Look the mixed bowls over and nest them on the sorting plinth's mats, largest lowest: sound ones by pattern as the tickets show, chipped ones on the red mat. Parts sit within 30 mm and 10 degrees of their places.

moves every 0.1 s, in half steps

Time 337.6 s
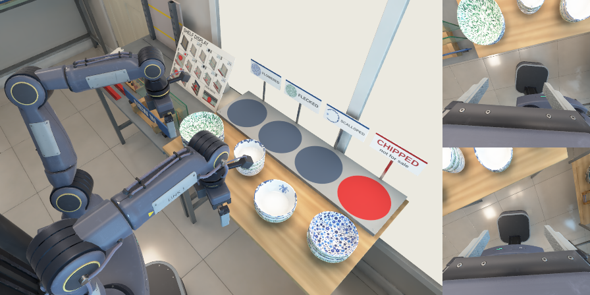C550 R488682351500600500540500408110e433618296 L448678424500600500539500408110e372620405

R498498498 L498498498
B502501504
B507504514
R500500500 B514508527
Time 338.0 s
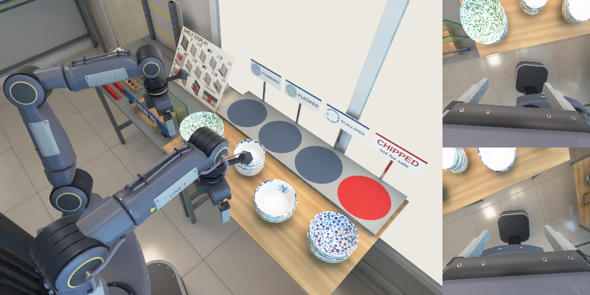C550 R488681356500600500542500409110e434618298 L446677427500600500542500409110e372620406

B521513541
B526517553
B530520562
B533522569
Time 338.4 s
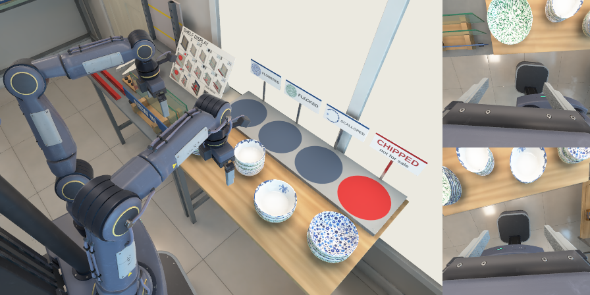C550 R489682386500600500557500418110e444618317 L436678449500600500556500417110e366620415

B535523573
B536524575
B535523572
B533522568
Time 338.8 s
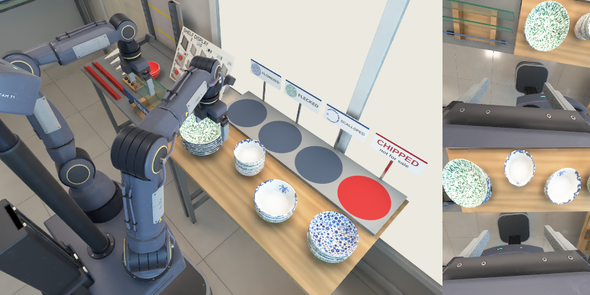C550 R483682424500600500573500432110e453618347 L417678474500600500573500432110e356620425

B530520563
B525516552
B520512540
B514508527
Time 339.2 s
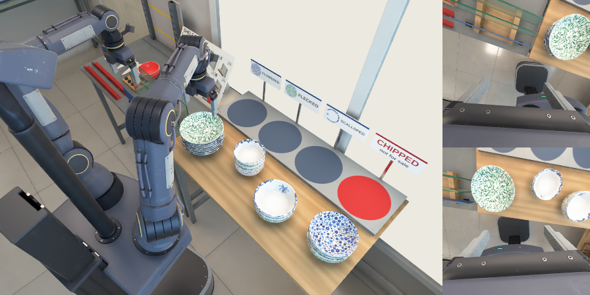C550 R473682448500600500582500443110e456618369 L401678488500600500582500443110e347620431

B507504514
hold
hold
hold
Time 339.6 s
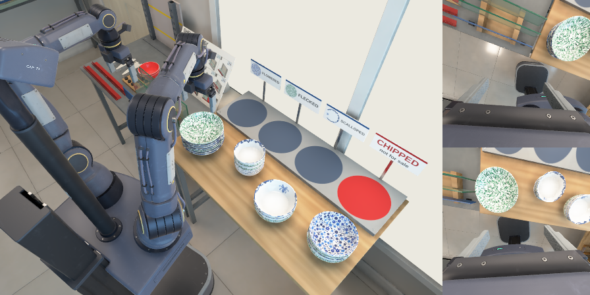C550 R472681449500600500583500444110e456618373 L399677489500600500583500444110e345620432

hold
hold
hold
R489512498500494498460 L486498490
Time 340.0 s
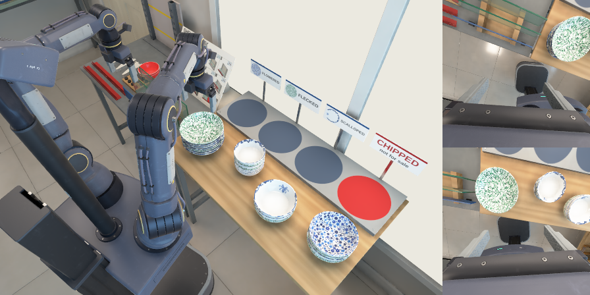C550 R472682450500600500583500445110e456618373 L399678489500600500583500444110e346620432

R480528500501484494460 L468498481
R470540501501476492460 L449498475
R464546501502470489500 L435498469
R464546501502468487500 L435498469
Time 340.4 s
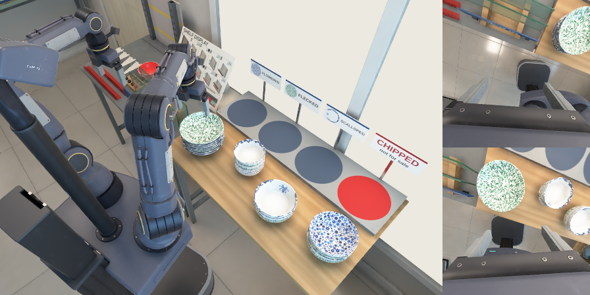C550 R466691451507600501592494462093e454618373 L388678484500600500583500444110e339620425

R466546502502466487460 L439498468
R468544502502466487460 L453500476
R470542501502466487460 L469500483
R472538501502466487460 L486498490
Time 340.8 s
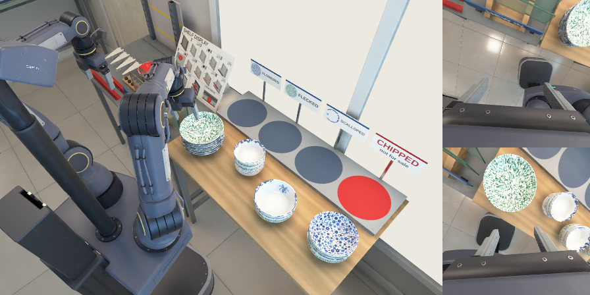C550 R459700452515599504598486483070e451618374 L379678480500600500583500444110e333621417

R472538501500466488460
R472538501500464488460 L499498496
R472538501502466487500
R471538499502466487460
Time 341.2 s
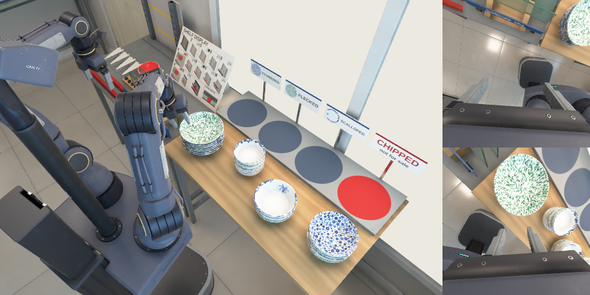C550 R452709453523597510596475511036e448618376 L378678480500600500583500444110e333621416

R471538499502466487469
R472538501502466489500
R470538501502466489500
R470540501502466487500
